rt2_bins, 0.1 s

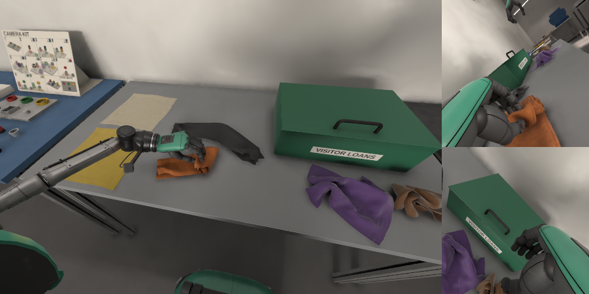R 427 -374 283, 0 0 -100, 98 21 0, 47, tips 15 16 124, 21 78 125, 4 78 125, -13 78 122, -27 80 109. L 466 173 33, 14 -57 -81, -19 78 -59, 12, tips 15 -34 124, 21 -61 125, 4 -61 125, -12 -59 121, -27 -60 109. Base. Head 12 40. Camera 144 17 478, 65 15 -74, 20 -98 -3

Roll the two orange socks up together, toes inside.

0 128 128 128 128 128 128 131 128 128 128 128 128 128 128 128 128 128 128 128 128 128 128 128 130 128 141 131 128 193 128 127 128 128 128 128 128 130 128 128 129 128 128 128 128 128 128 128 128 128
